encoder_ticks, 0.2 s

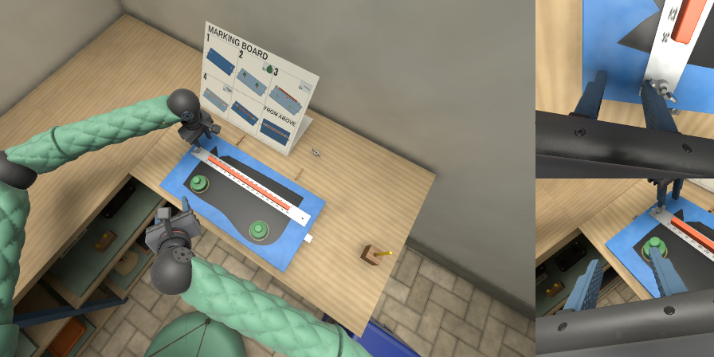R joints 82 12 -79 119 -130 59 45, 583 321 202, 32 76 -57, 92 -39 0, 55. L joints 77 63 -76 93 -96 92 -56, 802 505 38, 0 0 -100, -100 -9 0, 41. Torso joints 542. Camera 647 24 820, 24 25 -94, 67 -74 -2
2980,2188,1151,3401,573,2721,2563,55,2921,2769,1185,3109,955,3100,1413,41,542

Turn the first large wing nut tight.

2980,2188,1152,3402,573,2721,2563,55,2920,2758,1187,3120,953,3103,1463,41,542
